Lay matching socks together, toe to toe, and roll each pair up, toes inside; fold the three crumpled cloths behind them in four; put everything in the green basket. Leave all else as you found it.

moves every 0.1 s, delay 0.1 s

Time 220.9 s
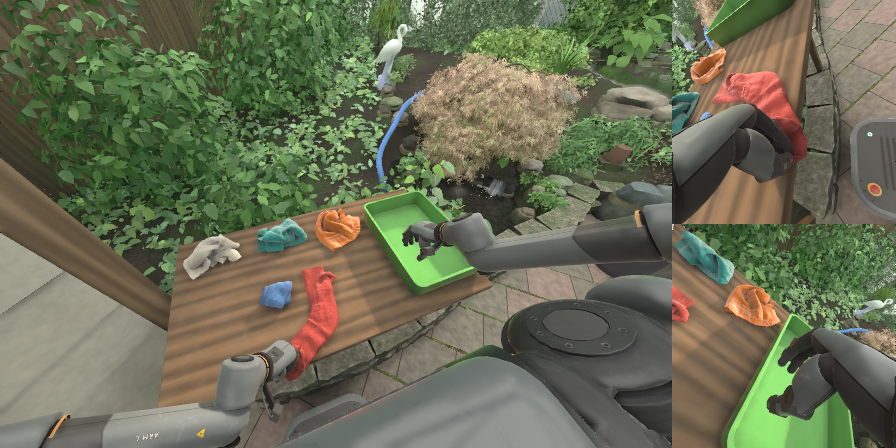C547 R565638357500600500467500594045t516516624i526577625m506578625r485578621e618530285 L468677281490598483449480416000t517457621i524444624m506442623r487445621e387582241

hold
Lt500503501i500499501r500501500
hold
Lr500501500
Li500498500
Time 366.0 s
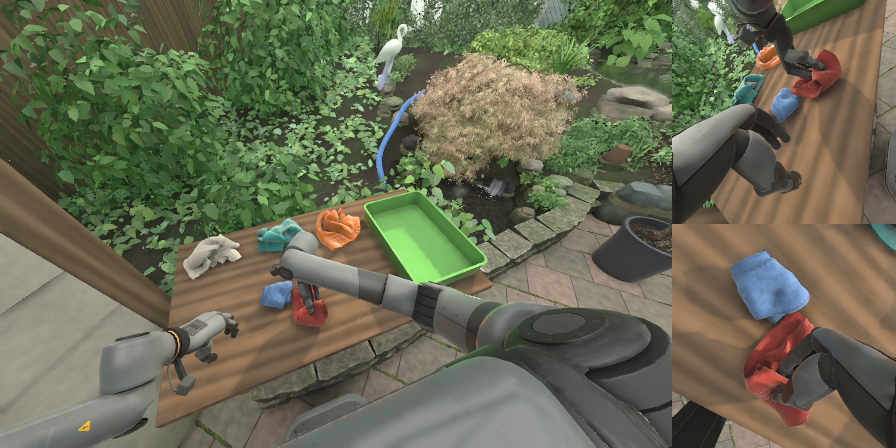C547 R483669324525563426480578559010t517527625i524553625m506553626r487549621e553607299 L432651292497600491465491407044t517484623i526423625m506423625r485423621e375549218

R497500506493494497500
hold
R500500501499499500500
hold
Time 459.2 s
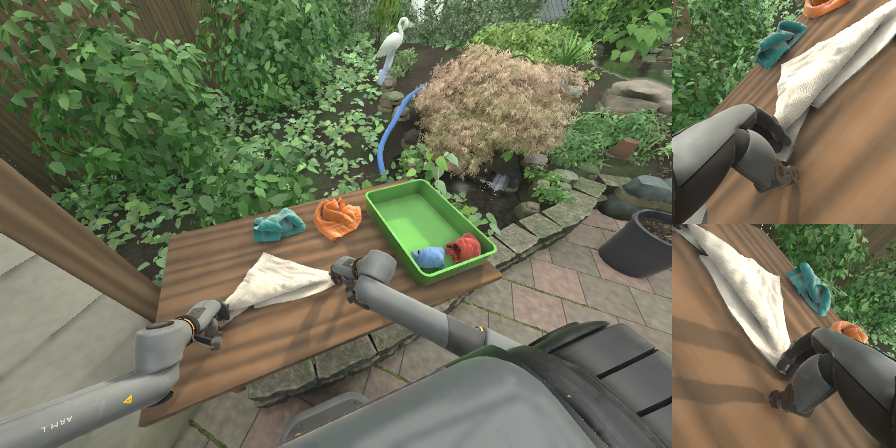C547 R509661340502600498434503575030t517523623i526570624m506570625r485570621e594608266 L422661307501600497509497400031t517477624i526430624m506429624r485430621e377563225

hold
Ri500500501
Lm500501500
Rm500500501
L498501499i500499500
L498498499
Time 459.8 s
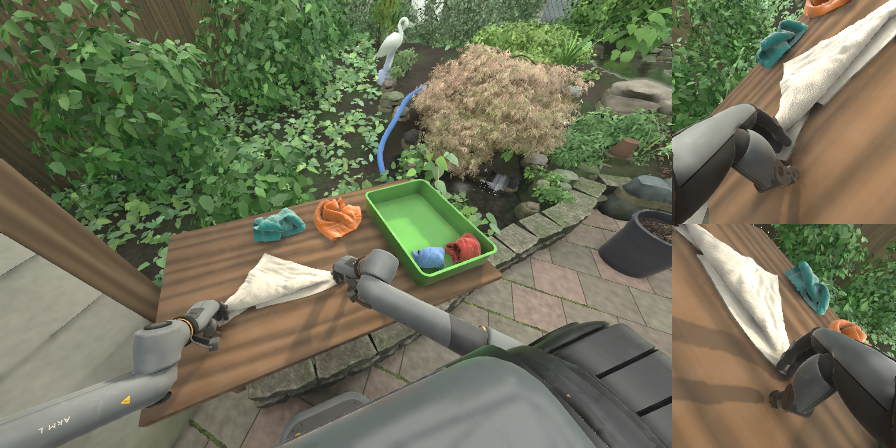C547 R510661340502600498434502575030t517523623i526570625m506570624r485570621e594608266 L421661307501600497509497400030t517477624i526430625m506430624r485430621e377562224

L499494500
L500490501i500500499e498490501
L501488501
Ri500500499 L501488501
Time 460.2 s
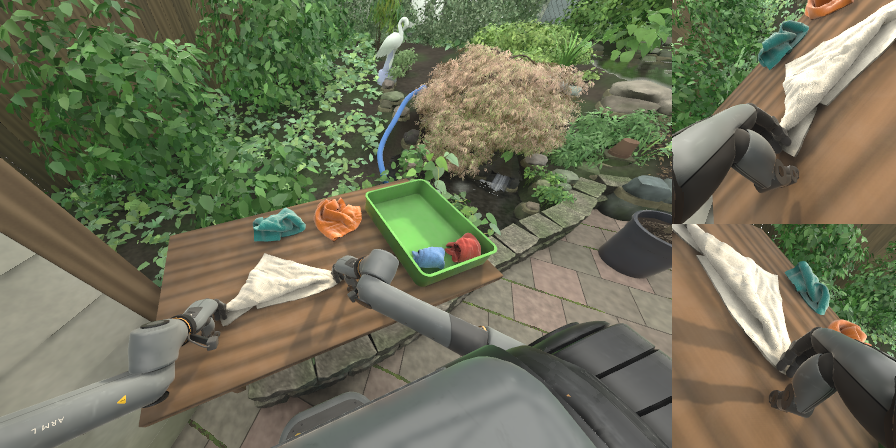C547 R511661340502600498434503575030t517523623i526570625m506570625r485570621e595607266 L421658306501600497509497400030t517477624i526430625m506430624r485430621e376560224

Rm500501500 L502488504500501500500m500499500r500499500
L503488510500502500500
L504488518500504500500t500501500i500499501
L506487527501506500500
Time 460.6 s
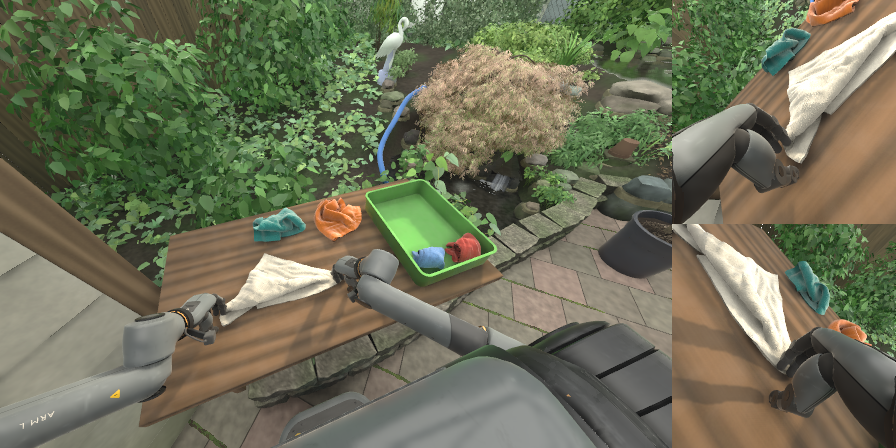C547 R511661340502600498434503575030t517523623i526570624m506570624r485570621e595607266 L422653308501600497508497400030t517477624i526430624m506430625r485429621e376557225

L508487533502507500500m500499500r500499500
Rm500501501 L509488537502508500500t500501500
Ri500500501 L510491537501508500500t500501500i500499500m500499500r500499500e505499530
L510493535501507500500e506499529
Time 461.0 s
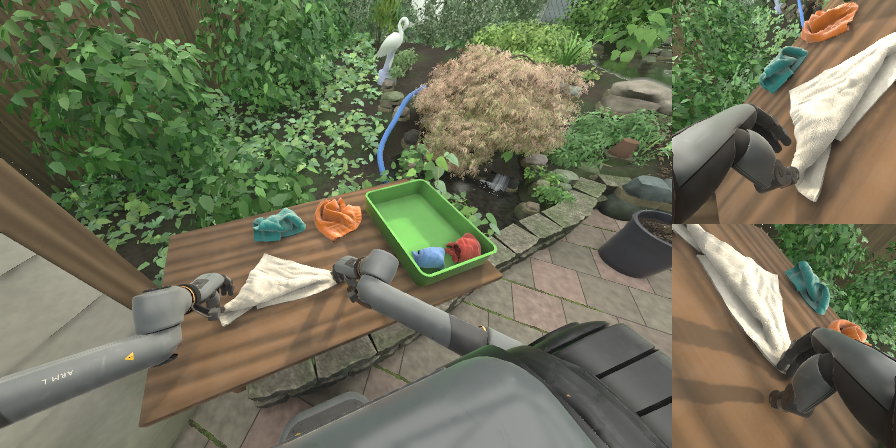C547 R511661340502600498434503575030t517523623i526570624m506570624r485570621e594608266 L425648322501600499498499400032t517477624i526429625m506429625r485429621e377557234

L510496532501506500500e507502526
L510499529501505500500e508503525
L511502528501505500500
L513504529501505500500
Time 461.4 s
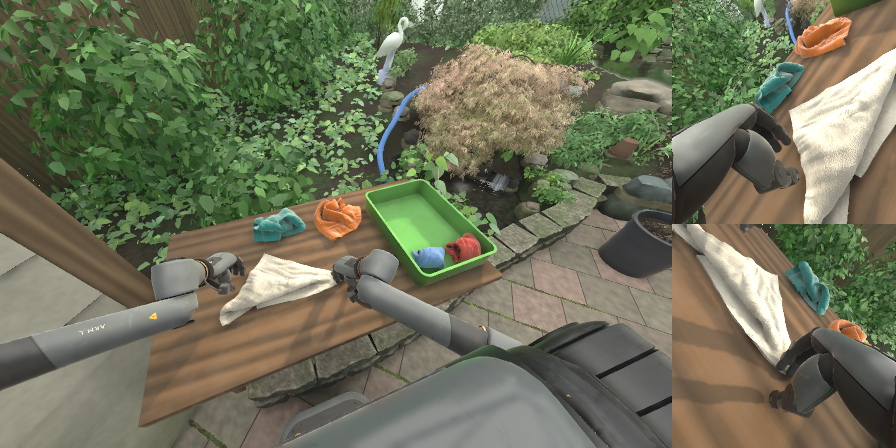C547 R511661340502600498434503575030t517523623i526570625m506570625r485570621e594607266 L429646336500600499488500401034t517478624i526428625m506428625r485428621e380557246

L514506529501505500500
L514506529501505500500
L514507527501505500500
L514507526501505499500
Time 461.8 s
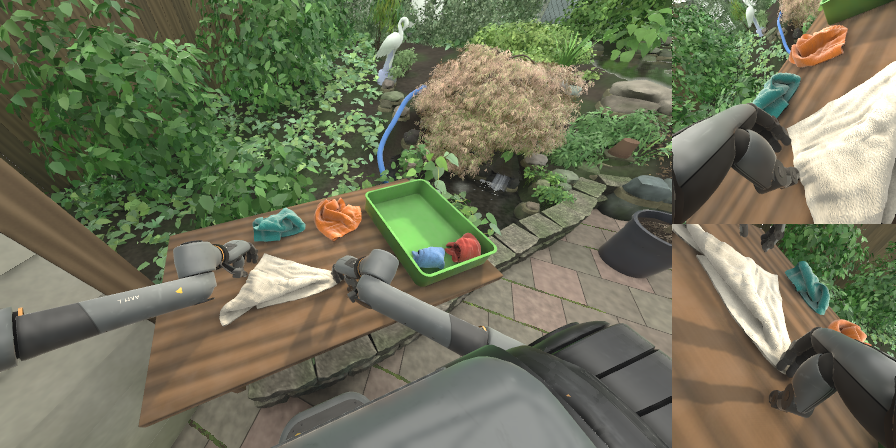C547 R511661340502600498434503575030t517523623i526570625m506570625r485570621e594607266 L435649348500600500480501402034t517478624i526428625m506428625r485428621e385560257

L512508523501504500500
L510508520501503500500
Ri500501499 L508509515500502500500
L505508510500501500500
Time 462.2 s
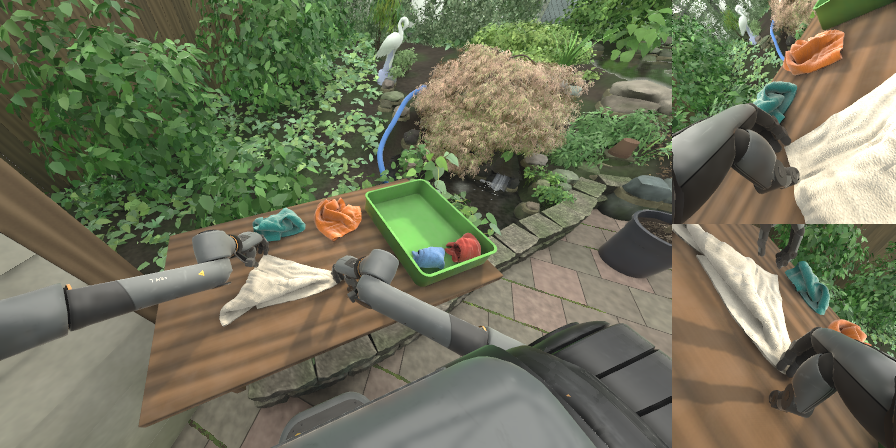C547 R511661340502600498434503575030t517523623i526570625m506570625r485570621e594607266 L440652359501600501474502403034t517478624i526428625m506428625r485428621e392562266

Rm500501500 L503508506501501500500
L501509502
L500509500
Ri500500501 L500510500
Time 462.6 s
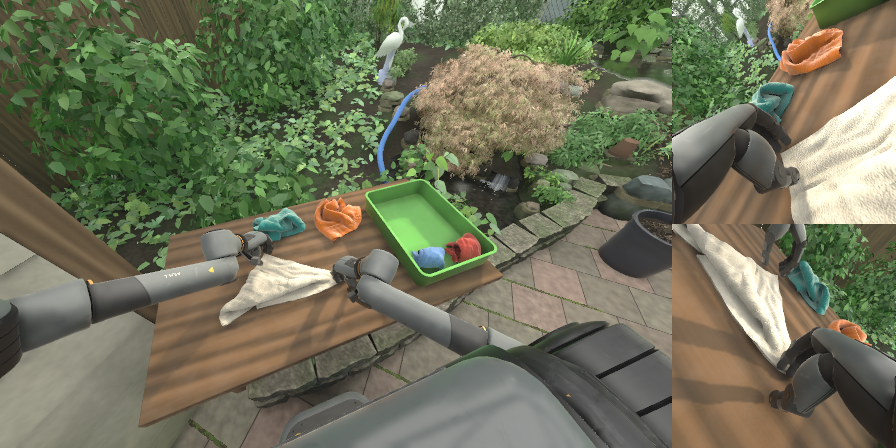C547 R511661340502600498434503575030t517523623i526570624m506570624r485570621e594607266 L442656361501600502472502404034t517478624i526428625m506428625r485428621e395565269

L500510500e504505503
L500509500
L500508500
L500508500
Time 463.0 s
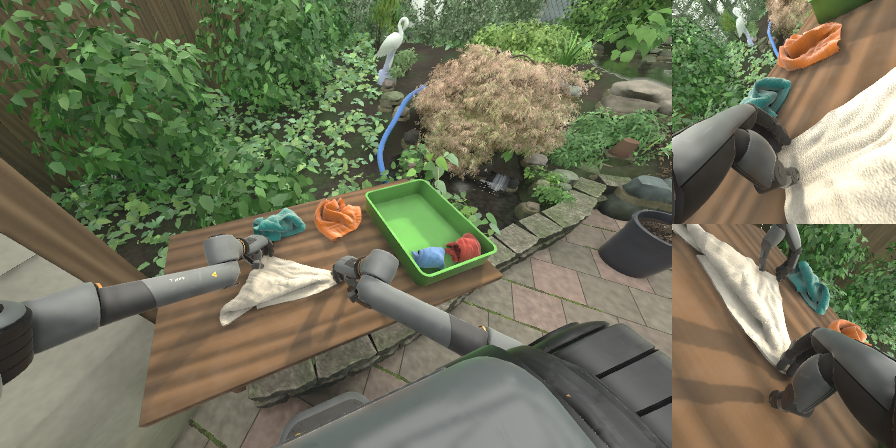C547 R511661340502600498434503575030t517523623i526570625m506570624r485570621e594607266 L442660361501600502472502404034t517478624i526428625m506428625r485428621e396568269

L500505500
L500503500
hold
Lm500499500
Li500500499
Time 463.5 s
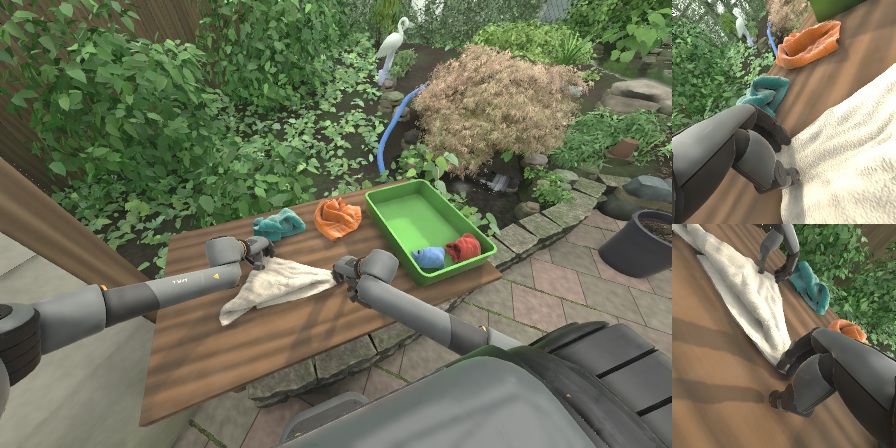C547 R511661340502600498434503575030t517523623i526570625m506570624r485570621e594608266 L442661362501600502472502404034t517478624i526428625m506428624r485428621e397569269

Lt500497500i500503499m500501500r500505500
Lt501490499i499506499m500503500r501506500
L499503499t502483496i499510498m500505499
L499503498t502481495i499510498m500505499r500503500
Lt501484496i499509498m500505499r500503500
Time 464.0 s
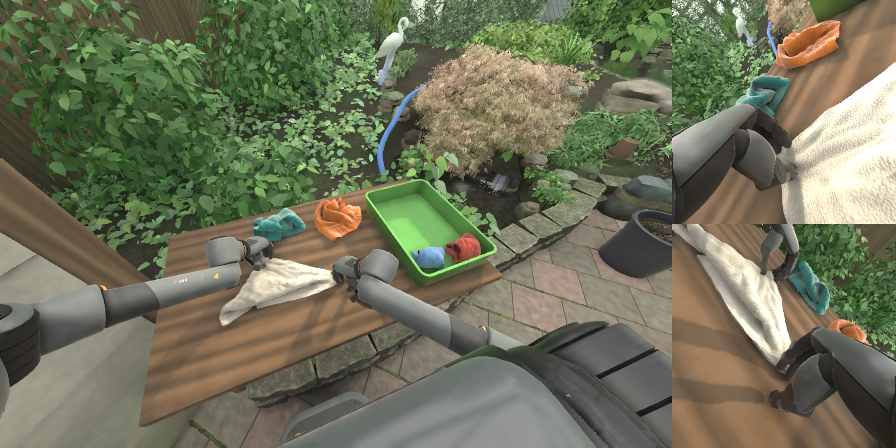C547 R511661340502600498434503575030t517523623i526570625m506570624r485570621e594608266 L442662361501600502472502404019t517469622i525435623m506432624r486434621e397569269

L499503498t501490497m500504499r500503500
L499501498501500500500t500494499i500506499m500504500r500504500
Lt501494499i499506499m500504500r500504500
L499502498t501495499i499506499
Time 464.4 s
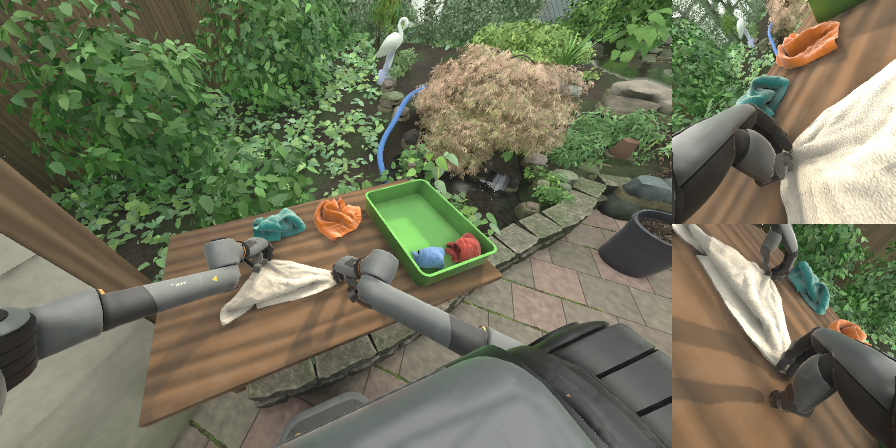C547 R511661340502600498434503575030t517523623i526570625m506570624r485570621e594608266 L442662361501600503472503404004t518459620i525440623m506437623r486437621e396570268

L499502498500500500500t501494498i499507498m500504499r500504500
L499503498t501493498i499508498
L499503498m500503499r500503500
L498502498500500500500i499508498m500503500
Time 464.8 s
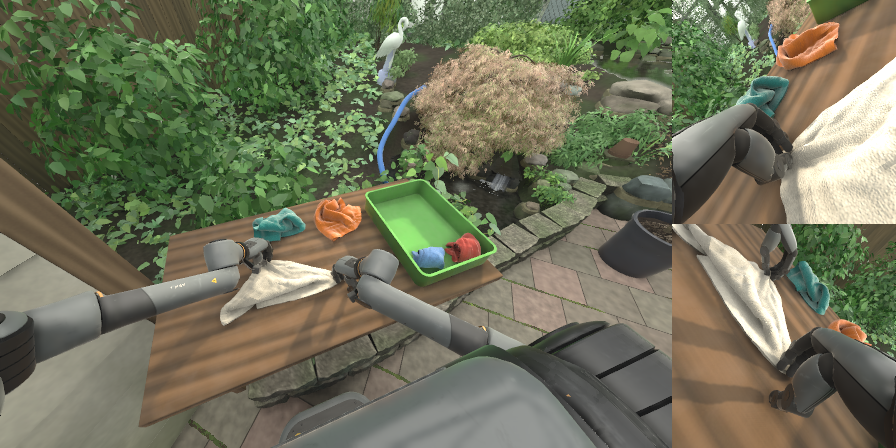C547 R511661340502600498434503575030t517523623i526570625m506570624r485570621e594608266 L442662360502600504472504404001t518458620i525440623m506440623r486442621e396570267

Ri500499500 Lt501492497i499509497r500502500
Rm500500501 L499503499m500503499
Lt501491497i499510497m500503499r500502500
hold
L499502500498499501500t501492497
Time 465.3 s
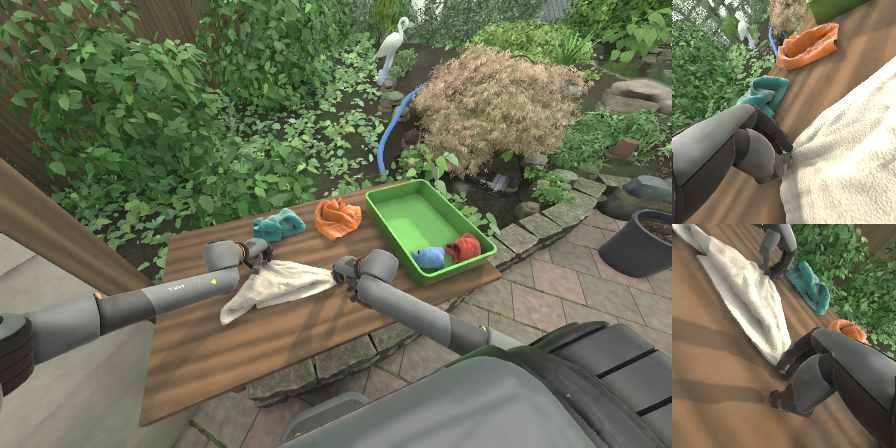C547 R511661340502600498434502575030t517523623i526570625m506570625r485570621e594608266 L442662360502600504472504404000t517457620i525441624m506441623r487444621e395570267

L500502501495499501500t501493497i499509497m500503499r500501500
L500502501491499502500t501495498i499507498
L501501501489498503500t501497500i500506499m500502500
Rm500501500 L501500501489498503500t501498500i500505499m500501500
